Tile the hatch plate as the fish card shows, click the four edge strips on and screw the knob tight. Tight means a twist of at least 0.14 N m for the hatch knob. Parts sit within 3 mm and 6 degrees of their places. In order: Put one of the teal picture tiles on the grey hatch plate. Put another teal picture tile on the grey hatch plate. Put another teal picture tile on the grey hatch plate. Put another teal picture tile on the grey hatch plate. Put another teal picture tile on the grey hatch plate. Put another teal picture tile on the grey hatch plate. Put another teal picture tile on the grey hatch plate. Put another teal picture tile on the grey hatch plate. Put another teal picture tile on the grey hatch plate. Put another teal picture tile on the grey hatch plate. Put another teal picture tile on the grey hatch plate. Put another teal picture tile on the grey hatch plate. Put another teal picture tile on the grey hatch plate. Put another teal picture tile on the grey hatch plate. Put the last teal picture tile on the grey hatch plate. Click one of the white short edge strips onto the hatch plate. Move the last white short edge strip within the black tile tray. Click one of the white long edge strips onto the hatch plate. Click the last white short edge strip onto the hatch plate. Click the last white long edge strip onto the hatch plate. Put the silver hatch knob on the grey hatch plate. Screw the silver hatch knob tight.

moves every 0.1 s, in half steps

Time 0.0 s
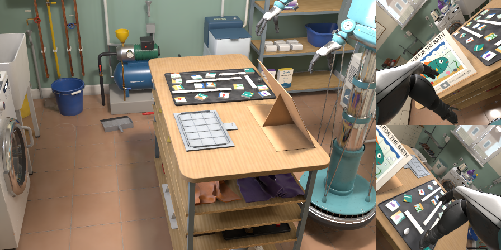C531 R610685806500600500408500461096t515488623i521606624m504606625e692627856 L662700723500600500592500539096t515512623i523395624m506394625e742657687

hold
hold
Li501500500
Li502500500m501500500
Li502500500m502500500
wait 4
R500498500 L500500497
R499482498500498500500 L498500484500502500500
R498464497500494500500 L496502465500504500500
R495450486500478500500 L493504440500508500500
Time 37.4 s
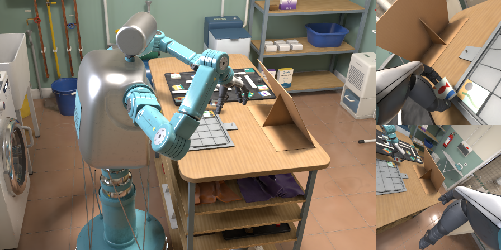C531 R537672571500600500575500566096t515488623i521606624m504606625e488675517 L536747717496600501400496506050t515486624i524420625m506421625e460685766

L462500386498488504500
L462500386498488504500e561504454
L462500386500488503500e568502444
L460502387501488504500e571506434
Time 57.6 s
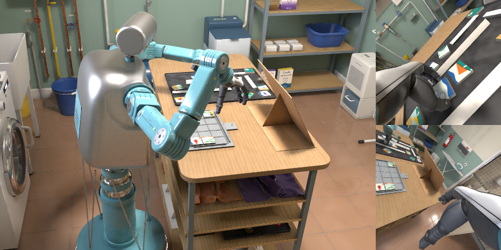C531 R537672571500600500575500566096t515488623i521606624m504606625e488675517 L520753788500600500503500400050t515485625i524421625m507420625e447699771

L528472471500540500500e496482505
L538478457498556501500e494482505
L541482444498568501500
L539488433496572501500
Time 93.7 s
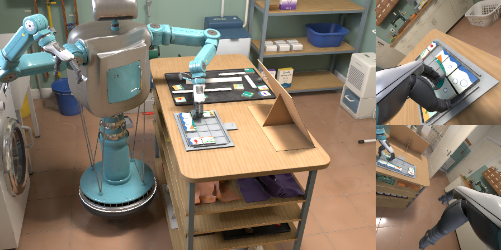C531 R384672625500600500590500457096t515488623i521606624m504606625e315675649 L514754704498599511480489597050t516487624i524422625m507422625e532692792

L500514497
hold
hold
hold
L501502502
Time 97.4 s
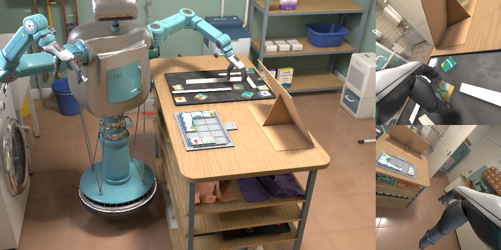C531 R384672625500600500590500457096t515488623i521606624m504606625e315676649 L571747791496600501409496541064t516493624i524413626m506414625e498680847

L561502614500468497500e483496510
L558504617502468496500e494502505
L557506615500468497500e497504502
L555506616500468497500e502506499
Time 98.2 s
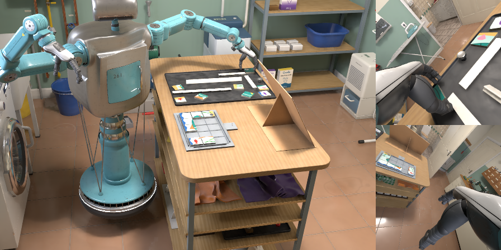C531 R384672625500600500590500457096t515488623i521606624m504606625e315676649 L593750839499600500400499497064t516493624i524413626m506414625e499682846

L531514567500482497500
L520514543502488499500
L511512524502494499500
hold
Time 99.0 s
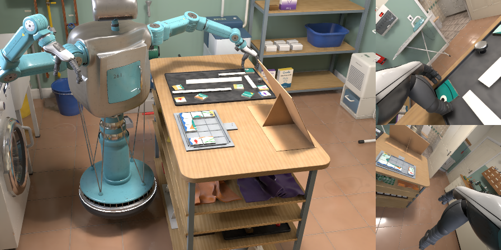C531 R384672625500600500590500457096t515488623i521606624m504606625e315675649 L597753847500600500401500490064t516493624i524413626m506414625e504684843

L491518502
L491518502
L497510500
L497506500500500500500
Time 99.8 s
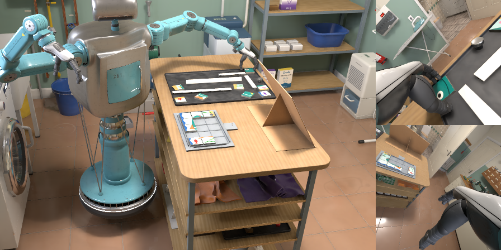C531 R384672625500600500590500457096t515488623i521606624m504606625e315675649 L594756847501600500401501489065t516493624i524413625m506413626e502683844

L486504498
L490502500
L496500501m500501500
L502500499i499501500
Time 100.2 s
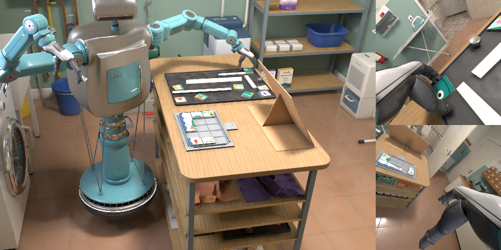C531 R384672625500600500590500457096t515488623i521606624m504606625e315675649 L592756847501600500401501490065t516493624i524413625m507413626e500683846

L504502499m500502499
L504506499i499501500
L503510500i500501500
L501510502
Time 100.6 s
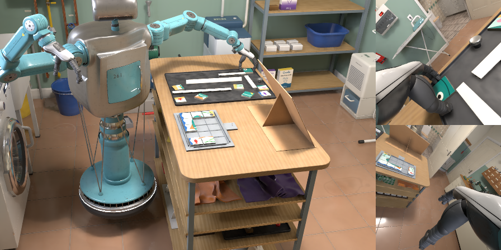C531 R384672625500600500590500457096t515488623i521606624m504606625e315675649 L593757847500600500401500490064t516493624i523414625m507414625e501683845

L500508500m499500500
L500504500m500499500
L500504500m500499501
Li500499500m500498501
Lt499499500
hold
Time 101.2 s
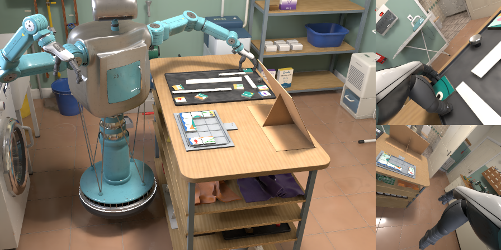C531 R384672625500600500590500457096t515488623i521606624m504606625e315675649 L593758847501600500401501490064t515493624i524414625m506415625e502683845

L502504499t500494500i500506500m500505500
L503508498t500489500i500511500
Lt500495500i500505500m500505500
L500508497t500495500i500505500m500505500
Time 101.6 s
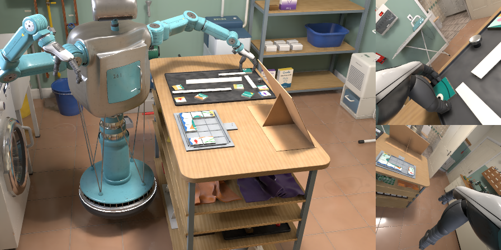C531 R384672625500600500590500457096t515488623i521606624m504606625e315675649 L593758847500600500401500489053t514489624i523421625m506420625e502683844

Lt501500500i500501500m500501500
Lt501496500i500502500m500501500
L500504500t501491500i500504500m500502500
L500500500t502488499i500505499m500503499
L500492500t501490499m500504499
L500480500502500499500t501489499i500507499m500506499
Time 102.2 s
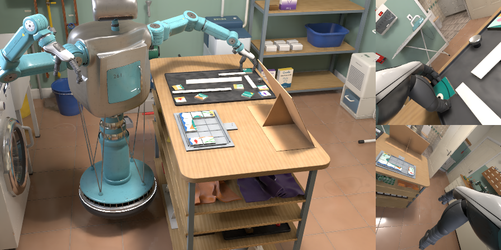C531 R384672625500600500590500457096t515488623i521606624m504606625e315676649 L593757847500600500401500490050t515487624i524421625m506421625e502683844

L493474488
L483472468500500500500e476488515
L470474440500500503500e473488518
L458478414500498503500e475486516
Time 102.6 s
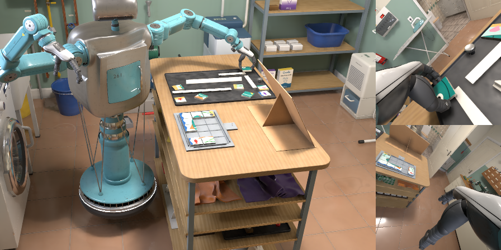C531 R384672625500600500590500457096t515488623i521606624m504606625e315675649 L590752840500600500401500489050t515487624i524422625m507422625e498681847

L450484397500498503500e475484514
L447488390498498504500e488490507
L446490388498498504500e498498501
L446492385498498504500e505500496
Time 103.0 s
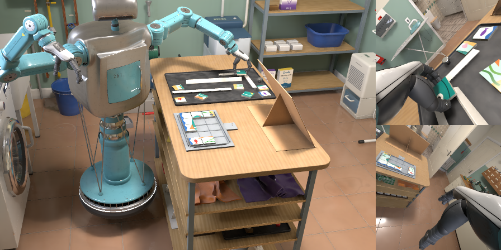C531 R384672625500600500590500457096t515488623i521606624m504606625e315675649 L579749818498600500401498488050t515487624i524422625m507422625e494679849

L446494385498498504500e517504490
L445498386499498506500e526508485
L446496388
L446498388499498506500
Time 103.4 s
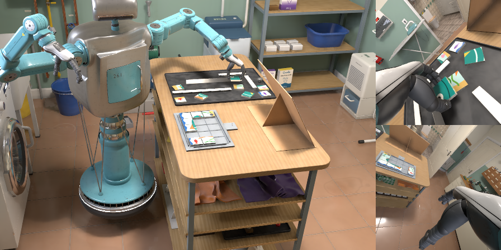C531 R384672625500600500590500457096t515488623i521606624m504606625e315675649 L568748795496600500401496486050t515487624i524422625m507422625e499680846

L446498385
L446498385499498506500
L446498388
L444500389498498504500
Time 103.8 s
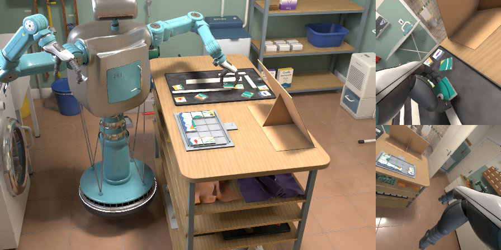C531 R384672625500600500590500457096t515488623i521606624m504606625e315675649 L556747771493600499401493485050t515487624i524422625m507422625e511682836

L446500388
L446502388501498504500
L446502385501498504500
L446502385499498506500e553518385
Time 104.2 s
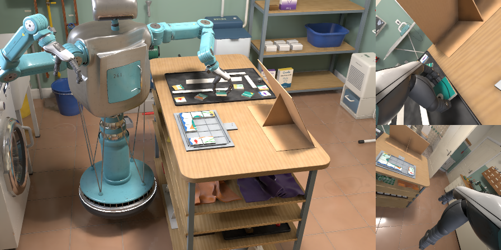C531 R384672625500600500590500457096t515488623i521606624m504606625e315675649 L545748747491600499402491483050t515487624i524422625m507422625e525687817

L446502388e543514380
L446502388500498503500e533514378
L446504388500498503500e521516372
L446504388498498504500e508516371
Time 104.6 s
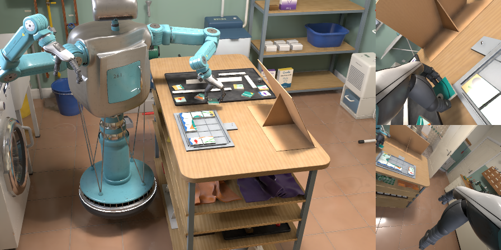C531 R384672625500600500590500457096t515488623i521606624m504606625e315675649 L533748724489599498402489482050t515487624i524422625m507422625e532691791

L446506388e497514372
L445508386498500504500e486512375
L449508396498500504500e479498386
L458510414500498503500e477494407
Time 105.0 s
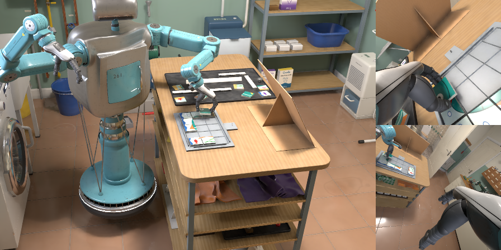C531 R384672625500600500590500457096t515488623i521606624m504606625e315675649 L522750701486599498403486481050t515487624i524422625m507422625e530692765

L469512438498498501500e479498433
L479512458
L490508477
L496504491
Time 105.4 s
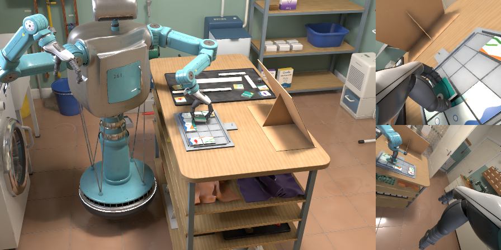C531 R384672625500600500590500457096t515488623i521606624m504606625e315675649 L517752691485599497403485480050t515487624i524422625m507422625e526693754

hold
L500500500
hold
L501500502
L504502505
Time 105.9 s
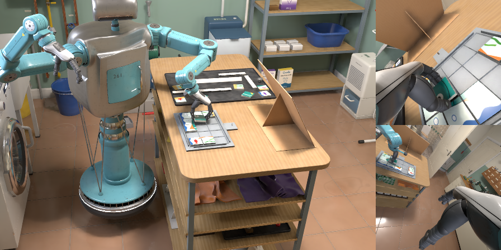C531 R384672625500600500590500457096t515488623i521606624m504606625e315675649 L517752691485599497403485480050t515487624i524422625m507422625e526693754

L505506506
L504508505
L501510502
L500510500
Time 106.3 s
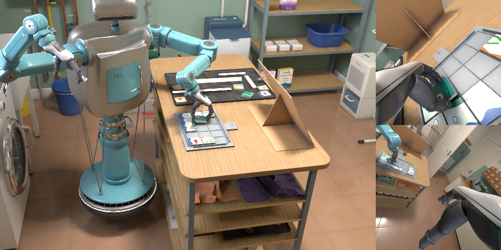C531 R384672625500600500590500457096t515488623i521606624m504606625e315676649 L518754692486599497403485480050t515487624i524422625m507422625e527694755

L500510500
L500508500
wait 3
L500500500t500494500i499503500m500502500
Lt500499500i500501500m500501500
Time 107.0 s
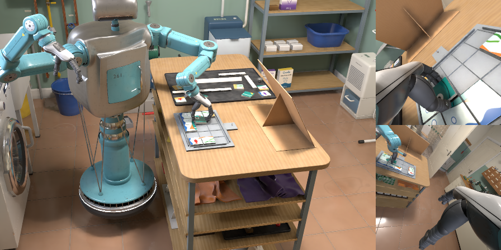C531 R384672625500600500590500457096t515488623i521606624m504606625e315675649 L518755692485599497403485480051t515488625i524422625m507421625e526694755

L500502500t500501500i500499500m500499500
Lt500501500i500498500m500498500
L500498500t500502500i500497500m500497500
L500492500t500502500i500497500m500497500
L500484500t500508500i500491500m500491500
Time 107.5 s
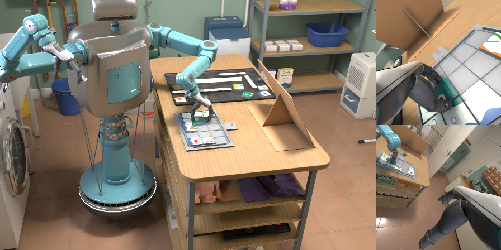C531 R384672625500600500590500457096t515488623i521606624m504606625e315676649 L518755692486599497403485480056t515490625i524419625m507419625e526694755

L502480503500498500500t500508500i500490500m500490500
L517478520500492500500
L537478542502484499500e516472535
L557480570502472499500e522464556
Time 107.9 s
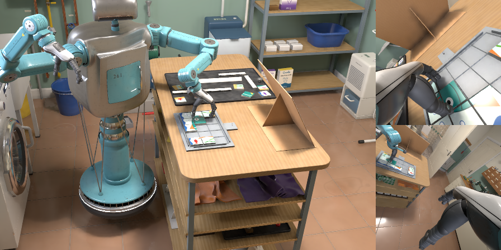C531 R384672625500600500590500457096t515488623i521606624m504606625e315676649 L521751696486599496404486475073t515498625i524409625m507409625e528691759

L567484589502464496500e522474576
L573490603502460496500e518488587
L573492607502458496500e513494590
L570494610503456498500e508496587
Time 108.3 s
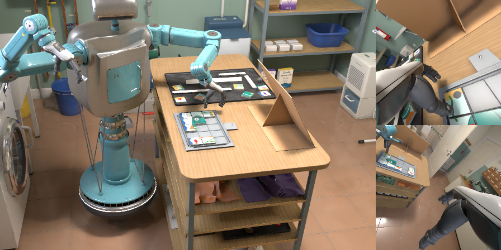C531 R384672625500600500590500457096t515488623i521606624m504606625e315675649 L536748716490599494415488449074t515498625i524409625m507409625e532687776

L569496611505456496500e502496586
L567498612505456496500e497496582
L565498613505456496500e492498579
L564500615505454496500e488498574
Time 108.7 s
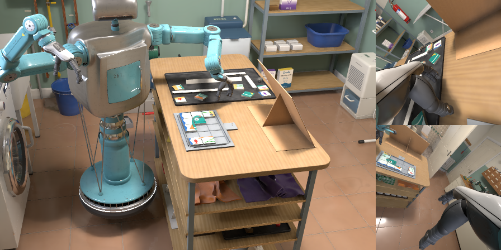C531 R384672625500600500590500457096t515488623i521606624m504606625e315675649 L550747739494600494435491425074t515498625i524409625m507409625e532687794

L562502616505454496500e486496568
L558504617505452496500
L558504617506452498500
L556508618508450497500
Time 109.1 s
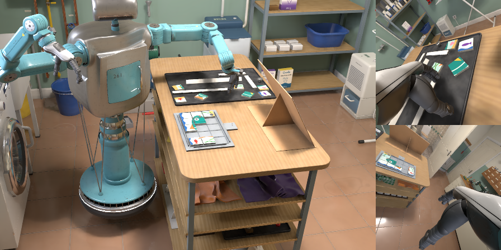C531 R384672625500600500590500457096t515488623i521606624m504606625e315675649 L563748764498600495464495407074t515498625i524409625m507409625e528686808

L552512616508450497500
L545514599506454498500
L535516579504464499500
L521518552504476499500
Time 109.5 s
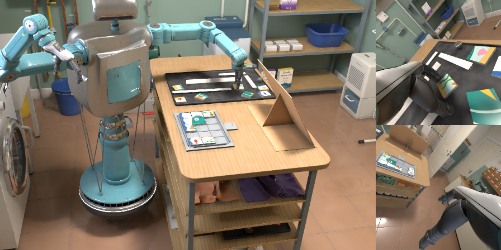C531 R384672625500600500590500457096t515488623i521606624m504606625e315675649 L573751785499600499496499400074t515498625i524409625m507409625e526687813

L513516530502486499500
L507510512502494499500
hold
hold
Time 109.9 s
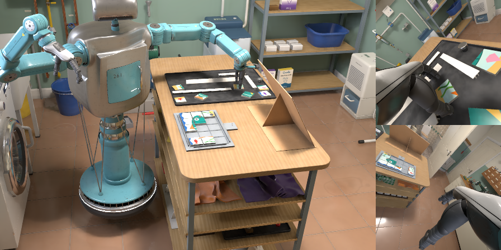C531 R384672625500600500590500457096t515488623i521606624m504606625e315675649 L574753789500600500502500400074t515498625i524409625m507409625e526688813

hold
L498514501t500495500i500506500m500506500
L498526501t500489500i500512500m500511500
L498528501t500489500i500512500m500512500
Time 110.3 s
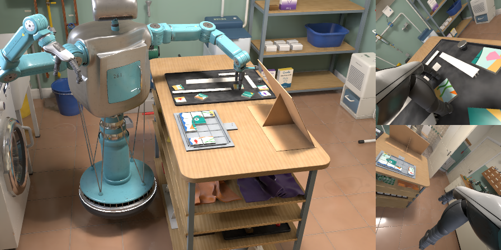C531 R384672625500600500590500457096t515488623i521606624m504606625e315675649 L574756789500600500502500400063t515493625i524415625m507414625e526688813

L500520500t500490500i500505500m500506500
L500510500t500497500i500505500m500505500
Lt501500500i500501500m500501500
Lt501495500i499503500m499503500
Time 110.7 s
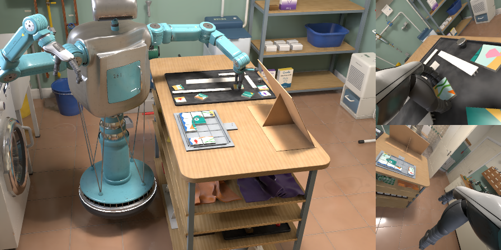C531 R384672625500600500590500457096t515488623i521606624m504606625e315675649 L574758789500600500502500400052t515488625i524421625m507421625e526689813

L499504498t501490499i499504499m499504499
L499500498
L500494500t501489499i500506499m500506499
L500484500i500507500
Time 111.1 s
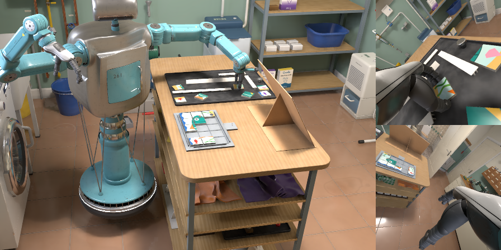C531 R384672625500600500590500457096t515488623i521606624m504606625e315676649 L574757789500600500502500400050t515487624i524422625m506422625e526689813

L502476496502502499500
L510472483502514499500
L519472466501530502500e504488489
L527476442503550500500e509488478
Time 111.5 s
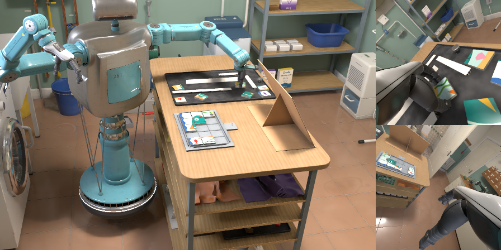C531 R384672625500600500590500457096t515488623i521606624m504606625e315675649 L577751784500600501488501401050t515487624i524422626m506422625e527687812

L529482423502562499500e511492472
L530486407502570499500e512496466
L529490398502572499500e512498463
L524492389502572499500e511498462
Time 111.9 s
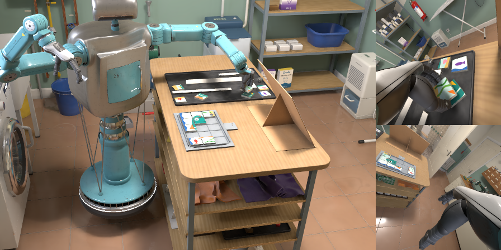C531 R384672625500600500590500457096t515488623i521606624m504606625e315675649 L583749765501600503441503419050t515487624i524422626m506422625e529686805

L519494383500572497500e512498456
L511494379500572497500t500489499
L505496376500570497500
L498498374500568497500
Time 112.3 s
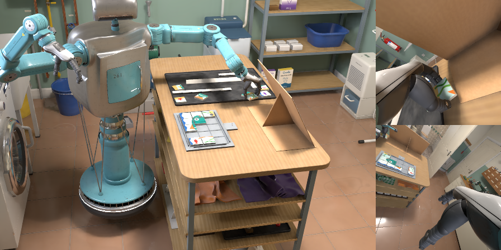C531 R384672625500600500590500457096t515488623i521606624m504606625e315675649 L585748739504600502409505459050t515487624i524422626m506422625e532686795

L491498374500566497500
L483498378499564498500e504498455
L476500378499564498500e502496453
L470500380498562497500e501500452
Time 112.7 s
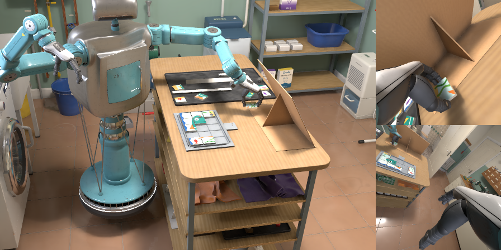C531 R384672625500600500590500457096t515488623i521606624m504606625e315675649 L581747713506600501400506504050t515487624i524422626m506422625e533686785

L463500380498562497500e500504450
L457500382497562500500e497504452
L451502384497562500500e496504451
L444502389496560498500e494504449
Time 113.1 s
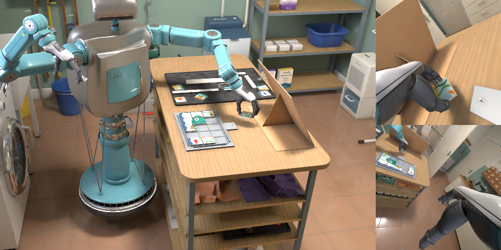C531 R384672625500600500590500457096t515488623i521606624m504606625e315675649 L573748692507600498410507542050t515487624i524422626m506422625e532687774

L437504392496560498500e492506449
L432502396497562500500e489506448
L425504401497562500500e486508445
L421508405497562500500e482510443
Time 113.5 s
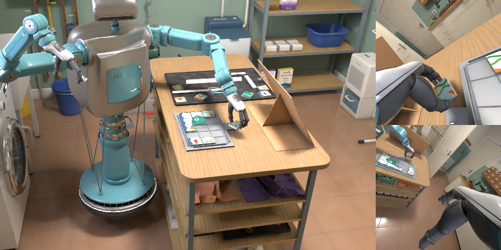C531 R384672625500600500590500457096t515488623i521606624m504606625e315675649 L557749667506600493441509580050t515487624i524422626m506422625e530688763

L418510411497562500500
L425510427497556500500
L438510444497544500500
L455512464497530500500
